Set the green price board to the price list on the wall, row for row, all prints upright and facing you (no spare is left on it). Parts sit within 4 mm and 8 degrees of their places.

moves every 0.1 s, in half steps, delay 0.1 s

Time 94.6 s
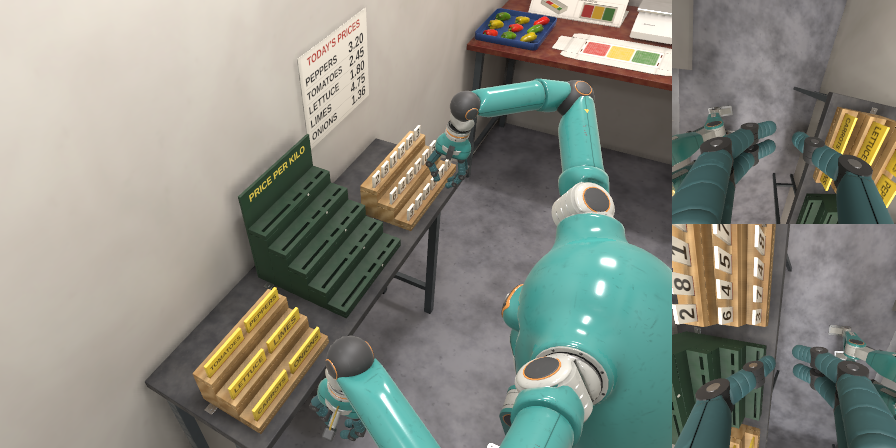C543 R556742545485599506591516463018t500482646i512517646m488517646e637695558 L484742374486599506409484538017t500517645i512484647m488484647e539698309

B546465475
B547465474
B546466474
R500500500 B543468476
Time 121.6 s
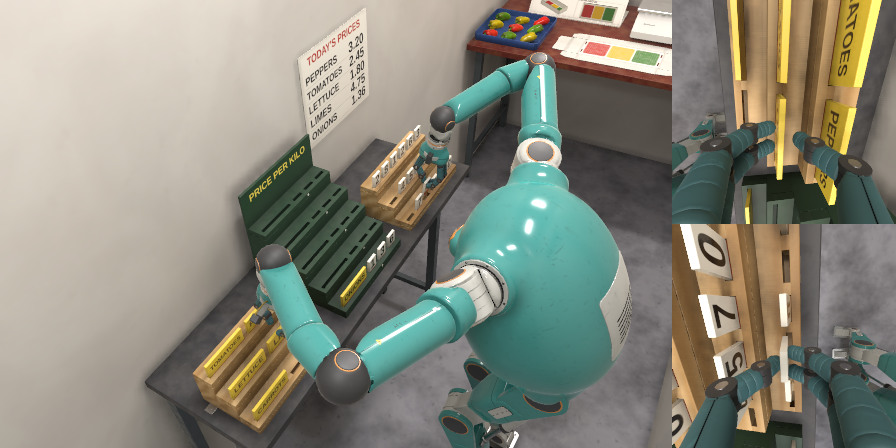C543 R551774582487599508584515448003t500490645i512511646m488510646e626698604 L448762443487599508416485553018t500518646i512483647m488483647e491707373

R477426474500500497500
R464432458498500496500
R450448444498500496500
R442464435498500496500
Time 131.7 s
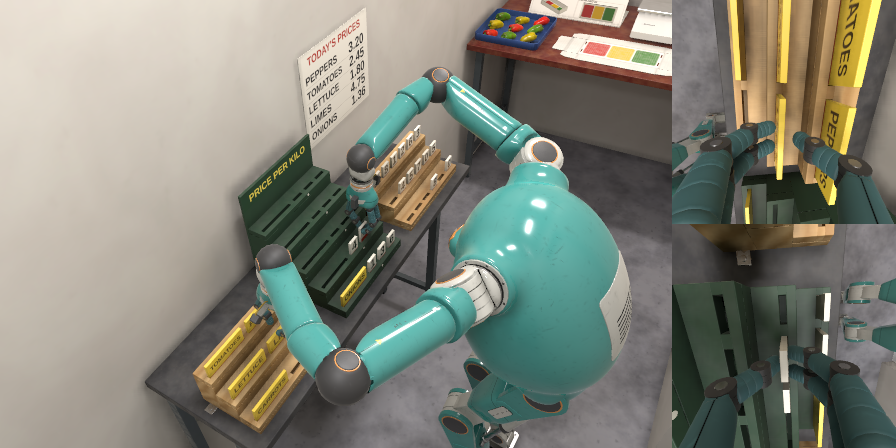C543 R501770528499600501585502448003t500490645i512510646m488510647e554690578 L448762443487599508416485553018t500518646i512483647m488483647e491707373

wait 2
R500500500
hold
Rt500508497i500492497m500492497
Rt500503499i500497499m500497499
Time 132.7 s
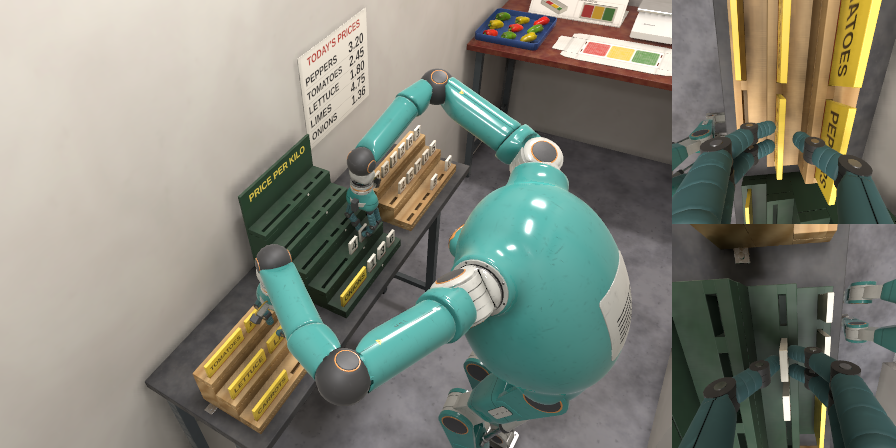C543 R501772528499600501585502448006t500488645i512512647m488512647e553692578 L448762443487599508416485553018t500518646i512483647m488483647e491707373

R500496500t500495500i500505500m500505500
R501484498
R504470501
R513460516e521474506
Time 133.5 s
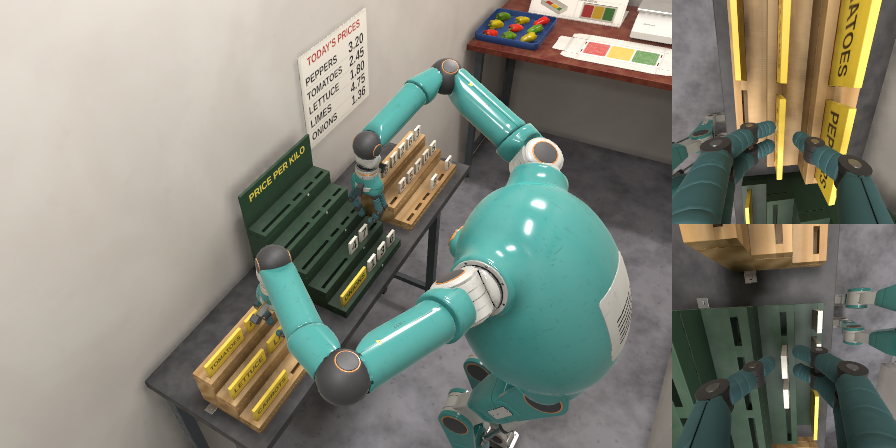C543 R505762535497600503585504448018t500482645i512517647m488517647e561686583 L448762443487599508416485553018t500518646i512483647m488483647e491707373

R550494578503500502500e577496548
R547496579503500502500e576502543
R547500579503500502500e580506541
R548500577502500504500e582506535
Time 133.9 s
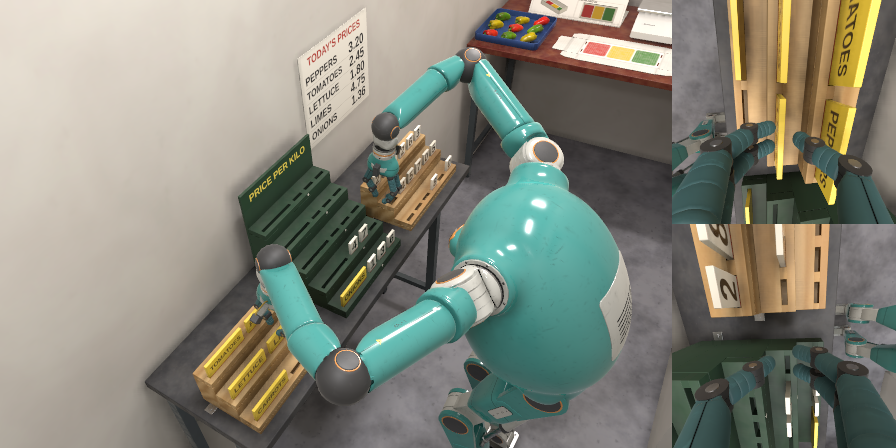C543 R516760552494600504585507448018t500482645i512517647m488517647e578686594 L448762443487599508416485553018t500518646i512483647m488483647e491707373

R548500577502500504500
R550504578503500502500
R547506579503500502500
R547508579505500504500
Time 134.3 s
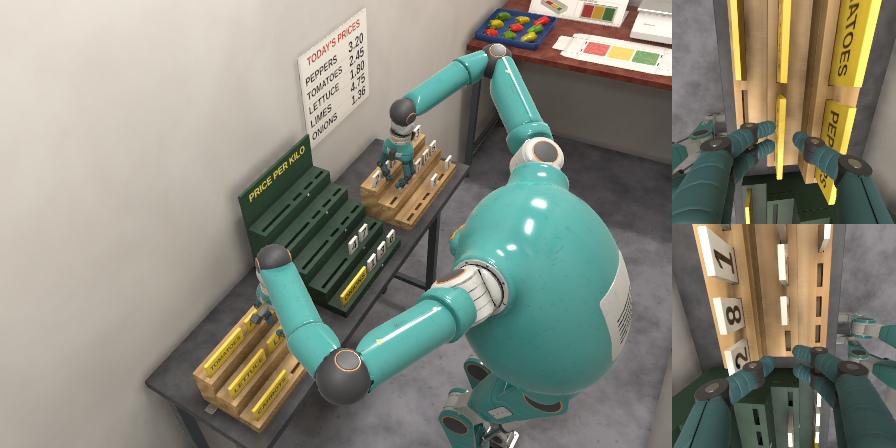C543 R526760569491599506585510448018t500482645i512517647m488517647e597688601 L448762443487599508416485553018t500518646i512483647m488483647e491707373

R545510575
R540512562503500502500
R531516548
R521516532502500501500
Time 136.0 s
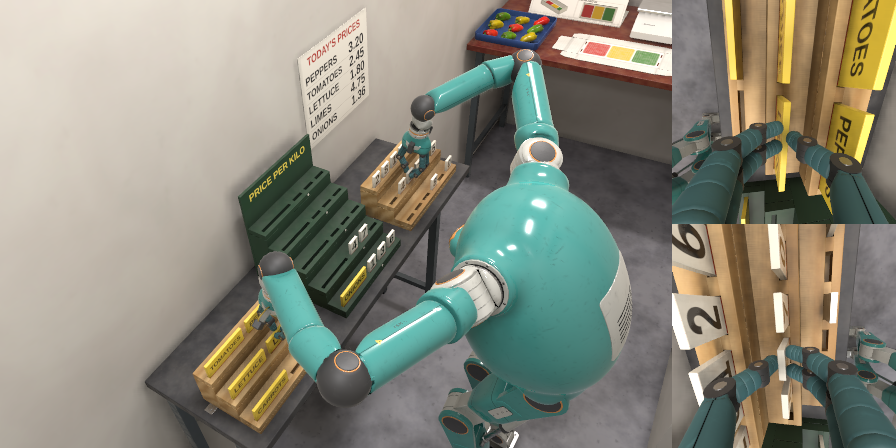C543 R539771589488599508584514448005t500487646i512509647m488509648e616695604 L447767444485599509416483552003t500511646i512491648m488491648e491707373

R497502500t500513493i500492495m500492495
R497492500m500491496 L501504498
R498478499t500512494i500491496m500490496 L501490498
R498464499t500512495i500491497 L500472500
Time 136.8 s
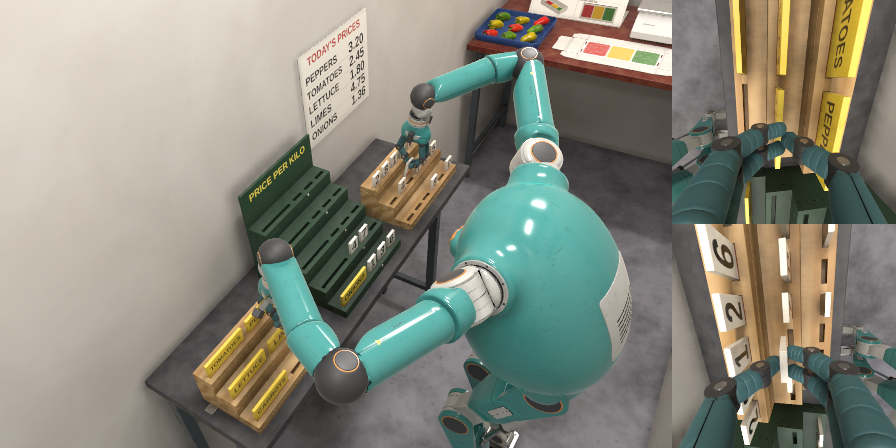C543 R538759589488599508584514448003t500490645i512510646m488510646e617693603 L450758447488599508416485552000t500506644i512495645m488495645e490707374

R459444439 L548486581499500492500t500500501i500500501m500500501e448528558
R450466422498498496500e420468485 L551496587499500492500t500495498i500504498m500504498
R449488416497500495500e414470480 L551500584499500492500t500488494i500510495m500510495
R466498447 L532498553t500489495i500509496m500509496
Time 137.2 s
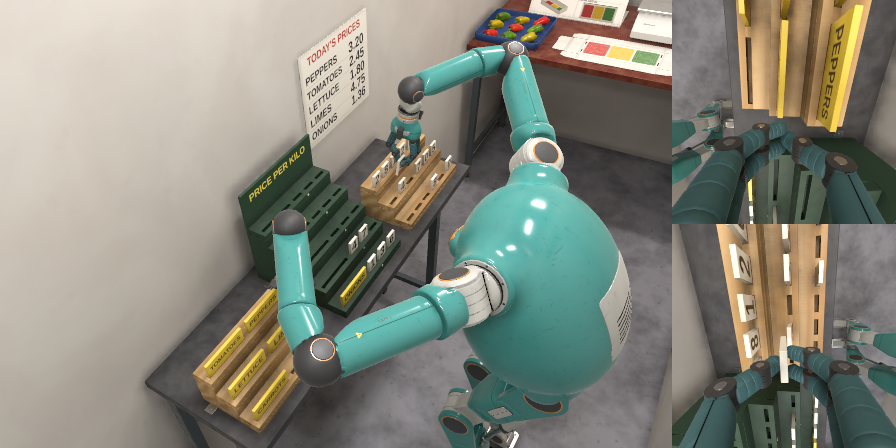C543 R529749575492599506585510448003t500490645i512510647m488510646e606687601 L460756464494600508415491552000t500505644i512496646m488496646e479713386

R488502483 Lt500497499i500503500m500503500
Lt500500501i500500501m500500501
R503500500500500500500 L501500498500500500500
R500500500 L500500500t500499499i500502499m500502499
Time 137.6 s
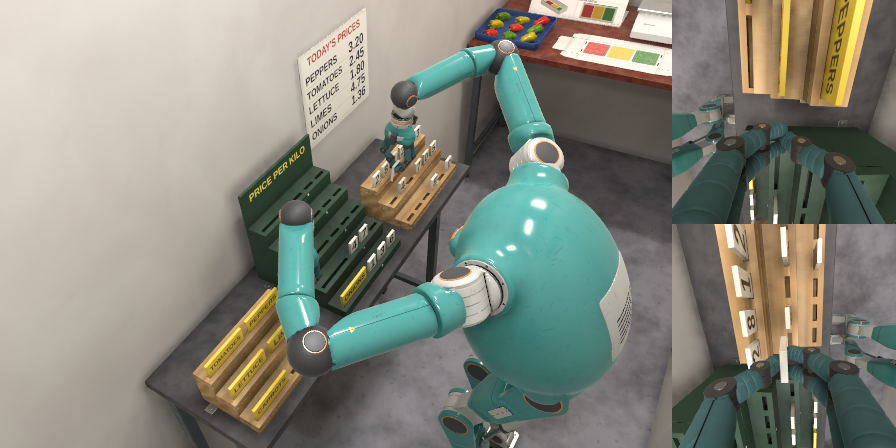C543 R526749570492600506584509447003t500490645i512510647m488510646e598685599 L463756468495600507415491552000t500504645i512496646m488496646e476716392

Lt500498499i500502499m500502499
hold
Lm500502499
hold
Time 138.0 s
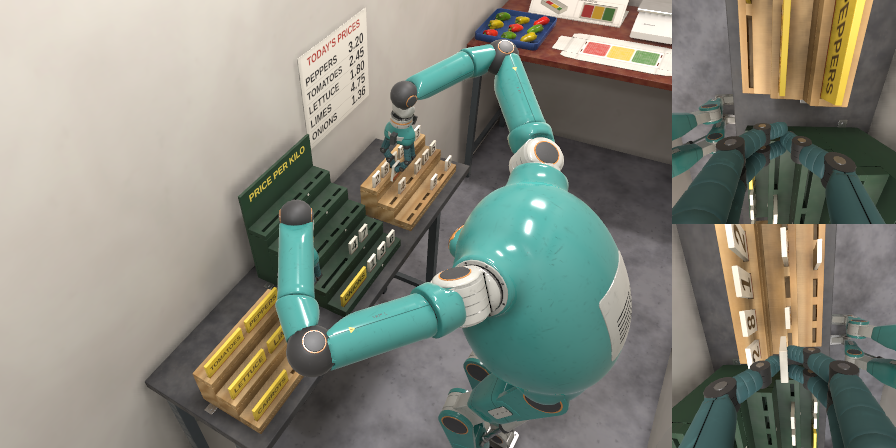C543 R526749570493600506584509447003t500490645i512510647m488510646e598685599 L463756469495600507415492552000t500505645i512496646m488496646e476716393

Rt500511495i500490496
hold
hold
hold
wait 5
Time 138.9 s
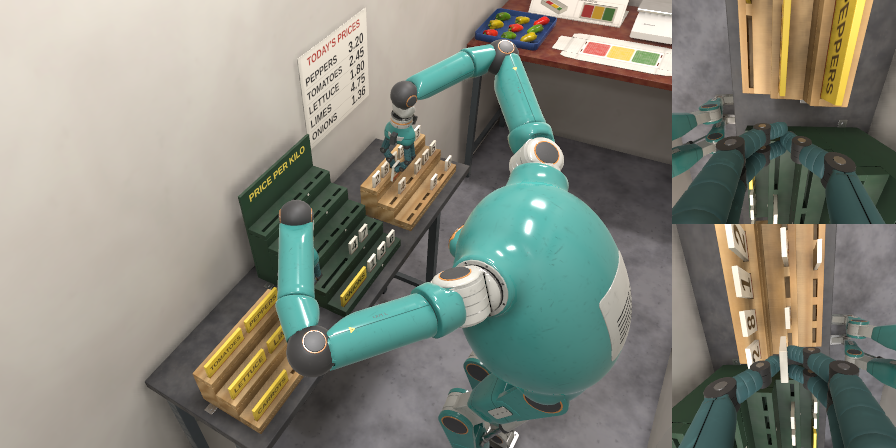C543 R526749570493600506584509447003t500490645i512510646m488510646e598685599 L463756468495600507415492552000t500505645i512496646m488496646e476716392

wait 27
Ri500489495
hold
hold
hold
hold
hold
hold
hold
hold
hold
hold
hold
hold
hold
hold
hold
hold
hold
hold
hold
hold
hold
hold
hold
hold
Rt500510496
R498500499 L498500499
R492500488 L493500487t500502500i500498500m500498500
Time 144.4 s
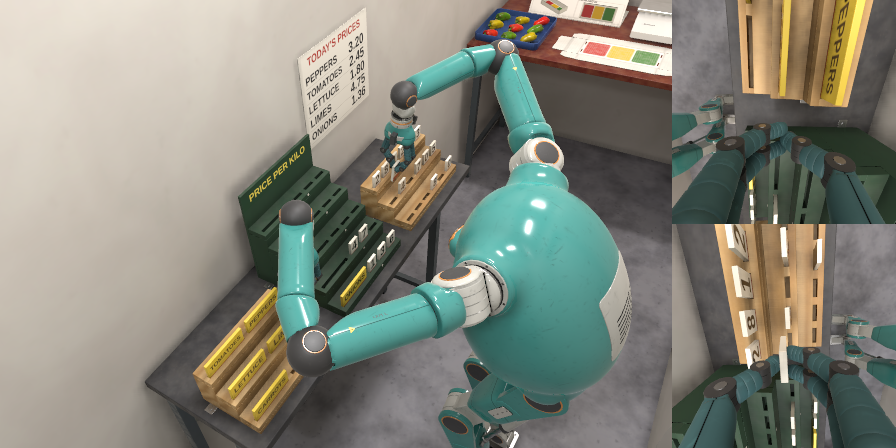C543 R526749570493600506584509447003t500489645i512509646m488510646e598685599 L463756468495600507415492552000t500505645i512496646m488496646e476716393

R481502472498500499500 L484498472500500503500t500508500i500492500m500492500
R472506455498500496500 L476494460t500513500i500488500m500488500
R465510441497500495500 L472492452499500504500m500489501
R458520431497500495500e424492470 L470496448501500506500
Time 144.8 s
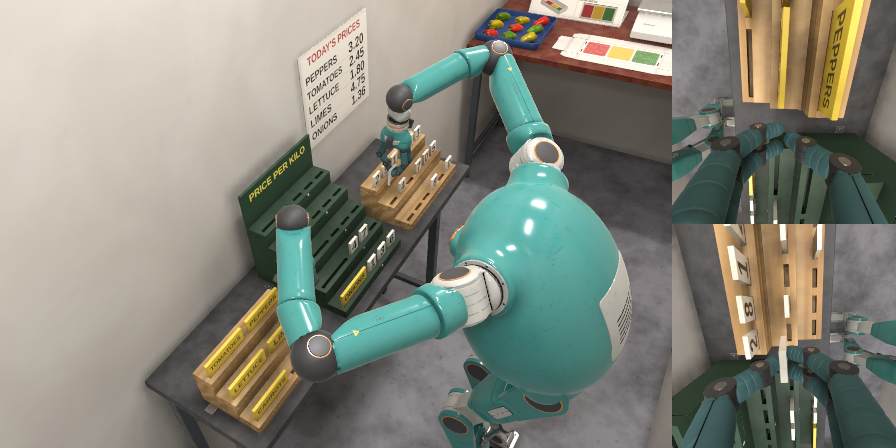C543 R523750564494600505585508447003t500489645i512509646m488509646e592684598 L460755463493600507415490552003t500511645i512490646m488490646e478714388

R453530424497500495500e419496466 L470500448
R455538425497500495500e417504462 L471508446500500503500
R458544434497500495500 L472514449501500506500m500499500
R468546447 L473524453501500506500
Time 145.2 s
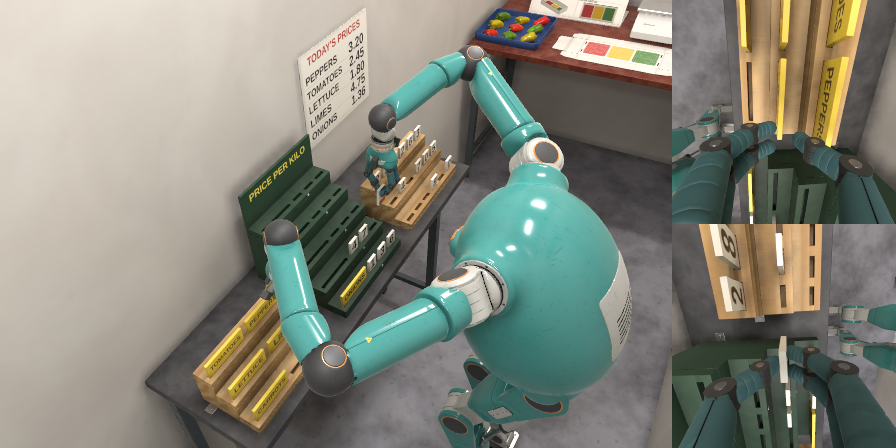C543 R514756549499600502585502447003t500489645i512509646m488509646e575684591 L453755452490599508416488552017t500518645i512484646m488484647e485710379

R479538463497500498500 L479530463499500504500
R486528479 L486528476500500503500
R492518491498500499500 L494520488
R497508498 L498510496
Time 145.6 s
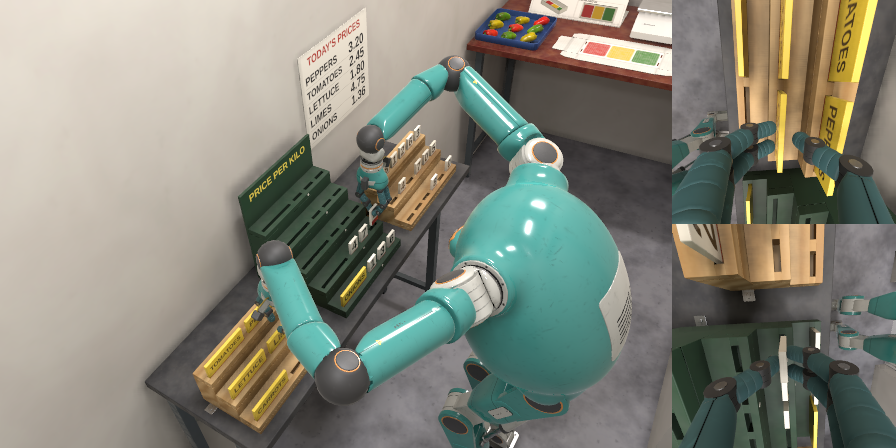C543 R508764540501600501585499447003t500489645i512509646m488509646e564688586 L448761444487599508416485552017t500518645i512484646m488483647e491707373

L500504500499500502500
L500500500
hold
L500500500t500497501i500503501m500505500
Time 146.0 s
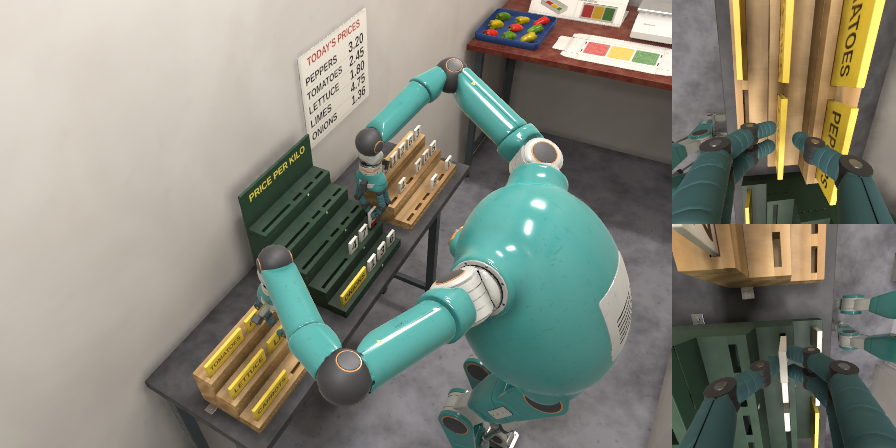C543 R508765539501600500585499447003t500489645i512509646m488509646e563688586 L448762443486599508416484552017t500518645i512484646m488483647e491706373

L499510502t500496501i500504501m500506500
L498520503t500496500i500505500
L498526503t500494500i500506500m500506500
L499524502t500494500i500506500m500506500
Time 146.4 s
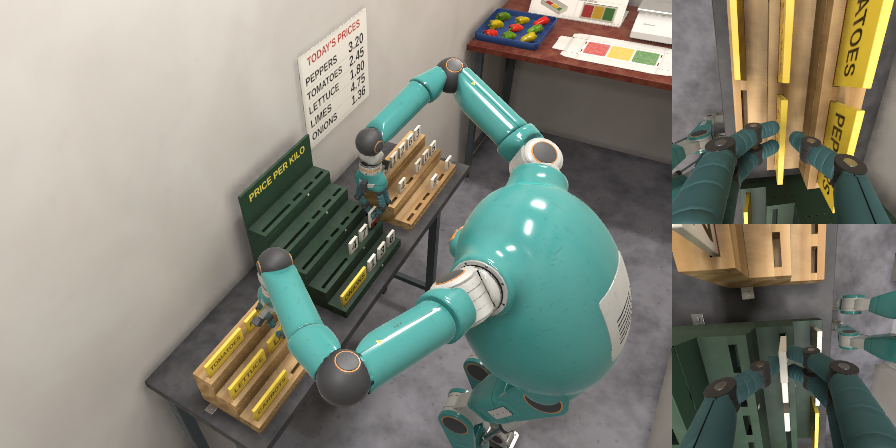C543 R508765539501600500585499447003t500489645i512509646m488509646e563688586 L448765444486599508416484552009t500514646i512487647m488488647e491707373

L500518500501500498500i500506500m500506500
L501512498t500500499i500503500m500501500
L501512498t500494498i500504498m500505498
Lt500489495i500507496m500508496
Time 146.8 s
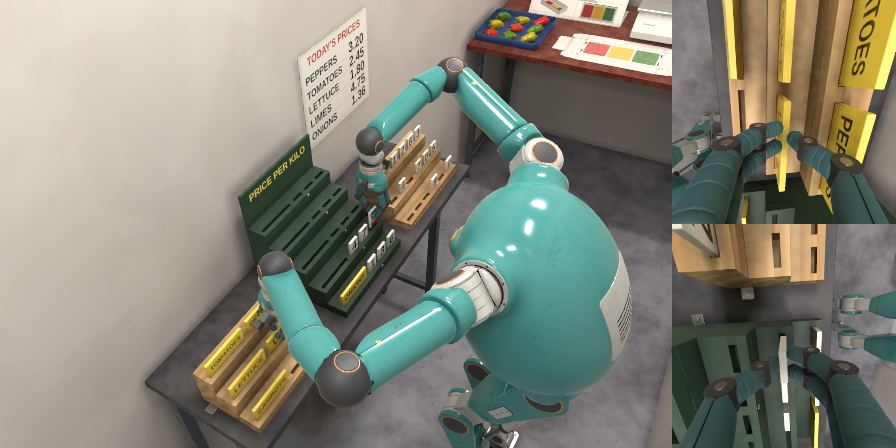C543 R508765539501600500585499447003t500489645i512509646m488509646e563688586 L448767444487599509416484552004t500512646i512491648m488491648e491708373

L500498500t500484493i500510495m500511495
L500484500
L498468499
L502456504t500486494
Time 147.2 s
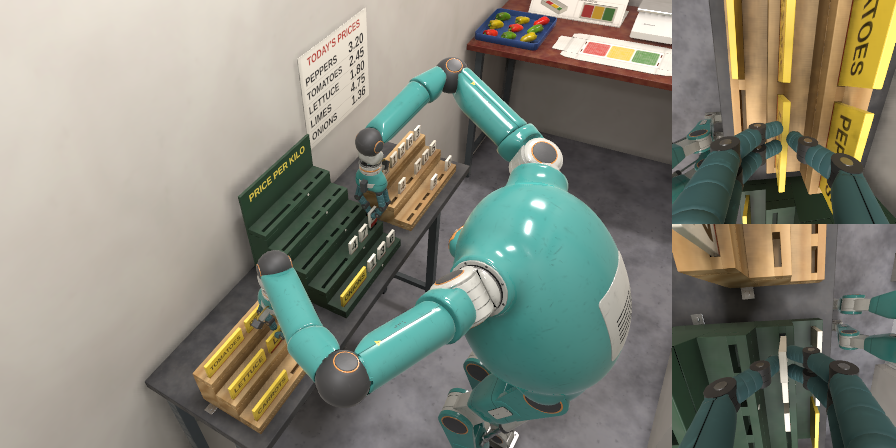C543 R508765539501600500585499447003t500489645i512509646m488509646e563688586 L448766444487599509416485552003t500511646i512491647m488491647e490708373

L514456521498500499500
L526462544499500494500
L539474567501500493500
L548484581499500492500e449528557
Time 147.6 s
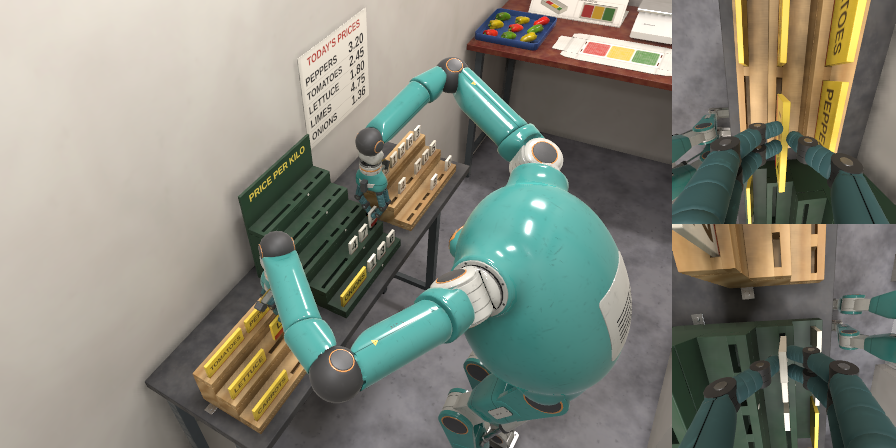C543 R508765539501600500585499447003t500489645i512509646m488509646e563688586 L452757450489599508416487552003t500511646i512491647m488491647e488709376

L551494587499500492500
L553498588499502492500
L551504587499502492500
L551506587501500493500
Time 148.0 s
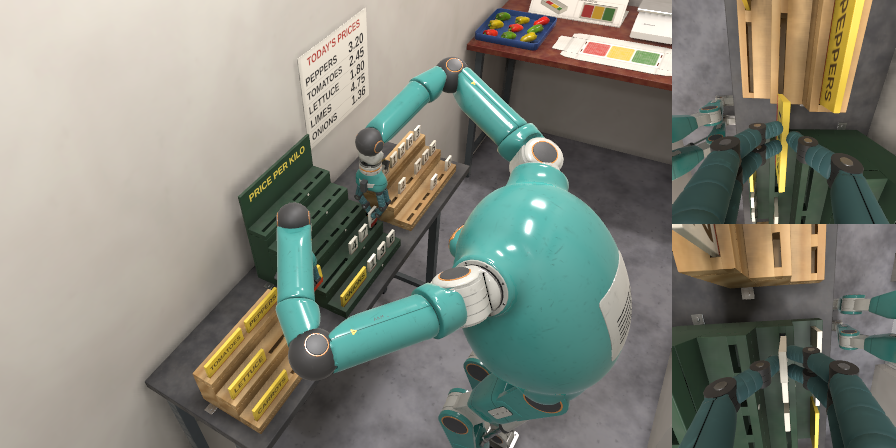C543 R508765539501600500585499447003t500489645i512509646m488509646e563688586 L463756469495600507416492553003t500511646i512491647m488491647e477715391

L551510584501500493500
L547512576499500492500
L538516564501500493500
L530520549501500496500
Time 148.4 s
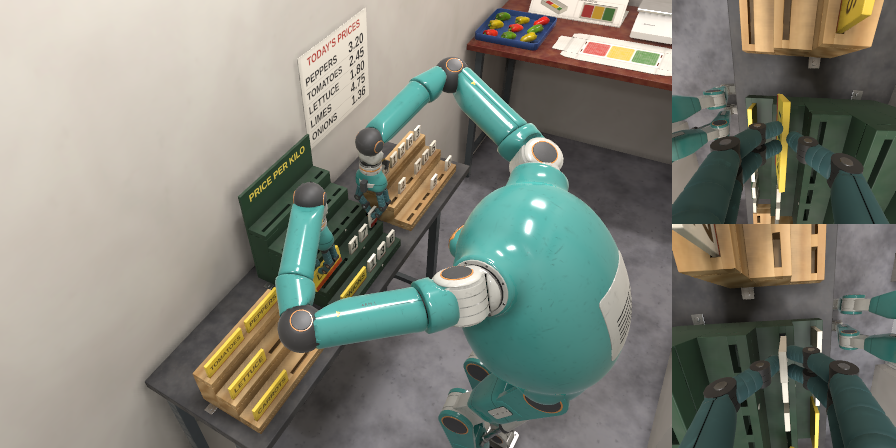C543 R508765539501600500585499447003t500489645i512509646m488509646e563688586 L474758486501600507415497553003t500511646i512491647m488491647e470721409

L518516529500500497500
L509512515
L502506504501500498500
hold
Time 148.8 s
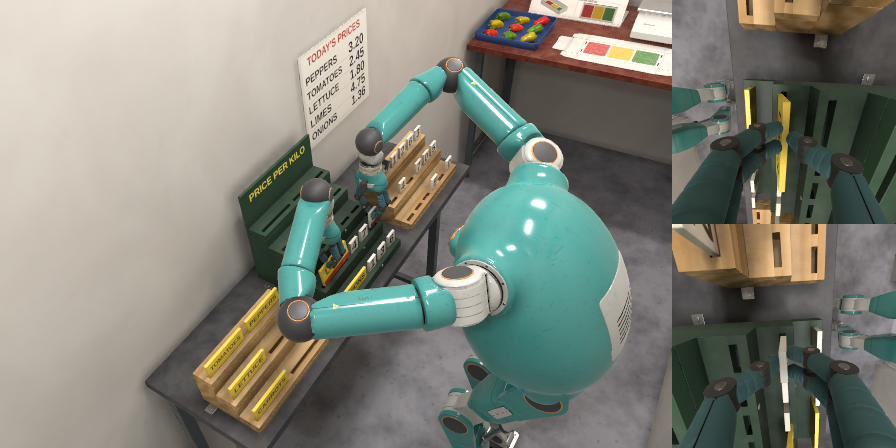C543 R508765539501600500585499447003t500489645i512509646m488509646e563688586 L477761492503600507415499553003t500511646i512491647m488491647e468723417

hold
hold
L503500500505500507500
R500502500 L504502498509500515500
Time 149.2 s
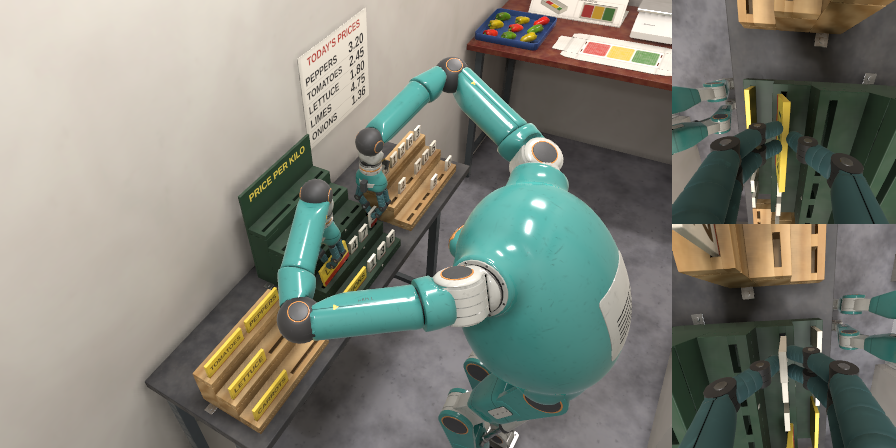C543 R508765539501600500585499447003t500489645i512509646m488509646e563688586 L477761492502600507415498553003t500511646i512491647m488491647e468724416

R500504500 L504500498512500517500
R500504500 L504500498512498514500
R500504500502498501500 L503504500507500508500
L501508498
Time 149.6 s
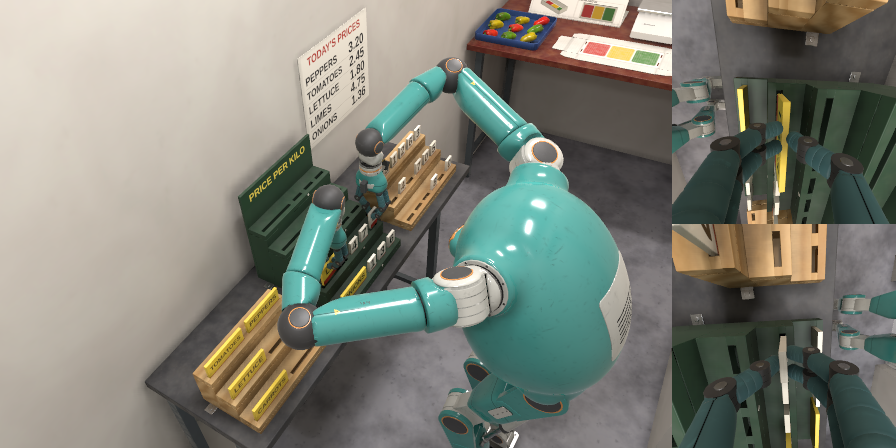C543 R508766539501600500585499447003t500489645i512509646m488509646e563688586 L478762492491598515416484552003t500511646i512491647m488491647e469723413

R499504502 L498510499
L498512499
R500504500 L498512496
R500504500 L498508496
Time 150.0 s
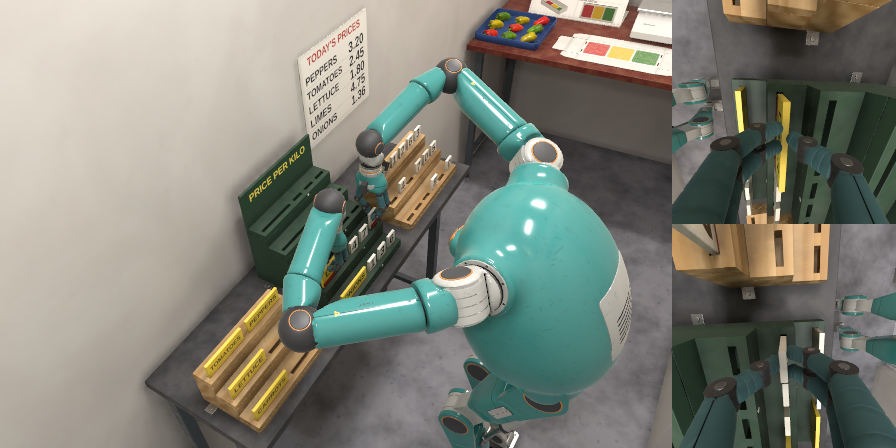C543 R508767540501600501585500448003t500489645i512509646m488509646e563689586 L477764492491598515416484552003t500511646i512491647m488491647e469724412

R500512500 L498510499498500503500
R500522500 L502512501493500505500
R500524500 L503514505492500504500
R500518500 L505512507493500505500
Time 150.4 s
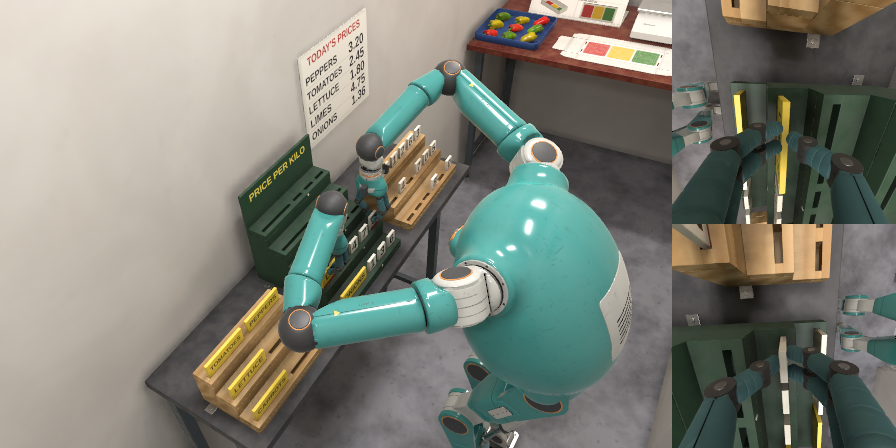C543 R508770540501600501585500448003t500489645i512509646m488509646e563690586 L477766491489599512416484553003t500511646i512491647m488491647e469725412

R500510500 L503508505495500503500
hold
R500502500 L500500500
hold
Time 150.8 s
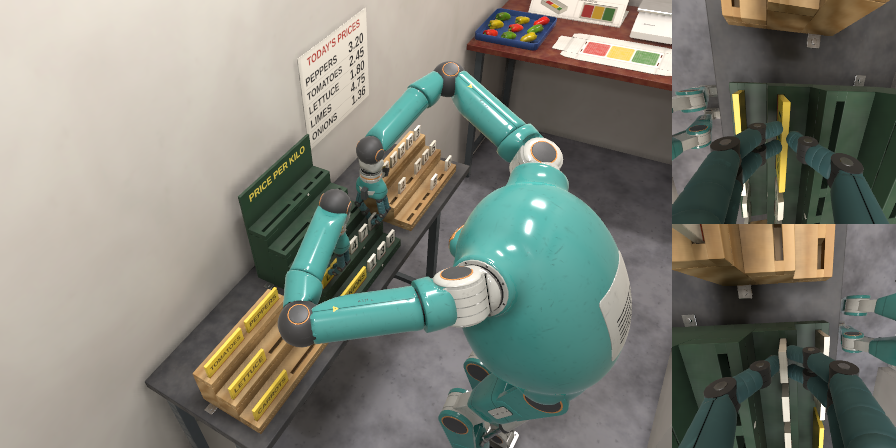C543 R508772540501600501585500448003t500489645i512509646m488509646e562691586 L478768492487599509417484553003t500511646i512491647m488491647e468726416

Rt500508497i500493497m500492497 Lt500489495i500507497m500508496
R500500500t500503499i500497499m500497499 Lt500496499i500502499m500503499
Rt500499500i500501500m500501500 L500498500t500501500i500499500m500499500
Rt500498500i500502500m500502500 Lt500502500i500498500m500498500
R500500500t500497500i500503500m500503500 Lt500503500i500497500m500497500
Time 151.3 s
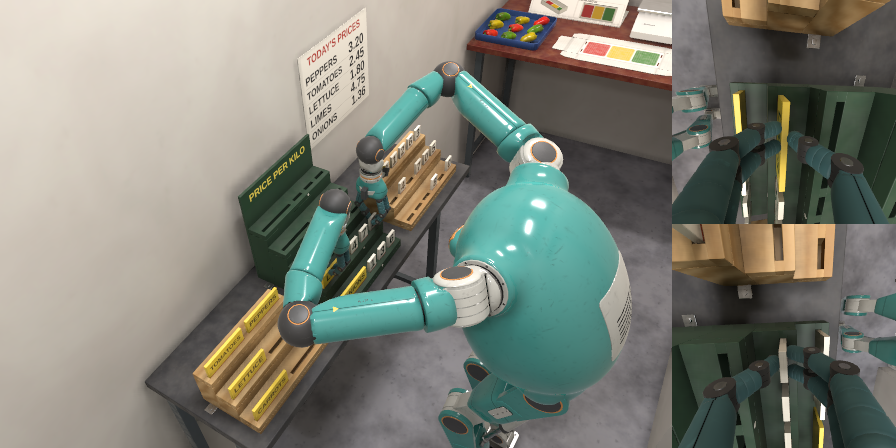C543 R508772540501600501585500448005t500488645i512511647m488511647e562691586 L478767492487599509417484553006t500512646i512489647m488490648e468726416

Rt500496500i500504500m500504500 Lt500504500i500496500m500496500
R500496500t500495500i500505500m500505500e501490496 L500496500t500506500i500494500m500494500
R501482498 L500484500t500504499m500495499
R502468501t500498500i500503500m500503500 L498470496
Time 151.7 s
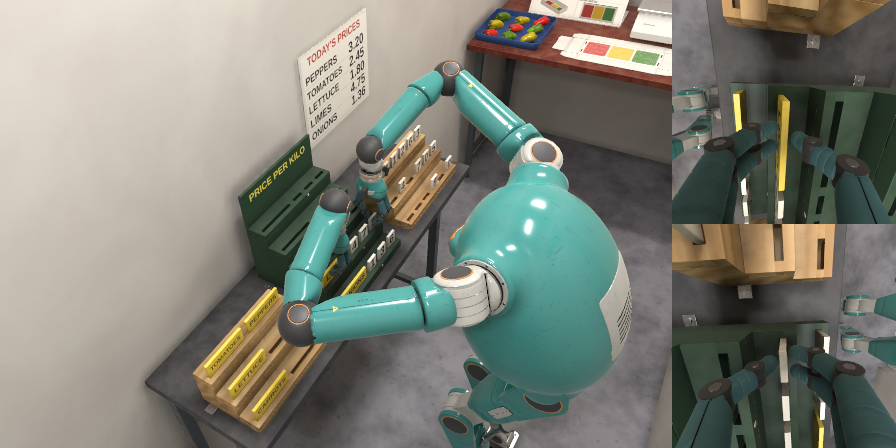C543 R508771540501600501585500448014t500483645i512515646m488515647e562691586 L478767492487599509417484553015t500517646i512485647m488485647e468726416

R508458516502500501500 L491464483
R512452533503500502500 L479460465
R520456555502500504500 L463470440
R525464571502500504500e565488534 L451482420499498502500e526472410
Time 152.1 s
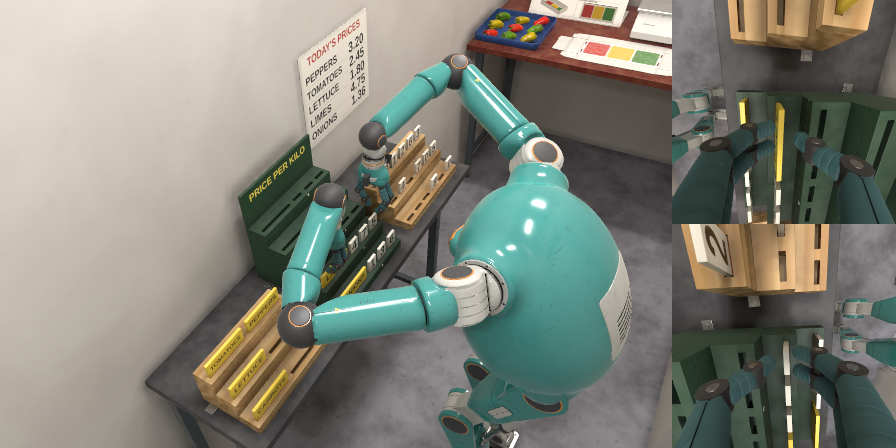C543 R510762545499600502585502448017t500482645i512517647m488517647e567687587 L475759487487599510417484553019t500519645i512483647m488483646e469721412

R526472582503500505500e568492534 L446492414e533470404
R527478585503500505500e569498532 L445496412
R528482584503500505500e568506531 L445498412
R528482584503500505500e567504525 L445500412
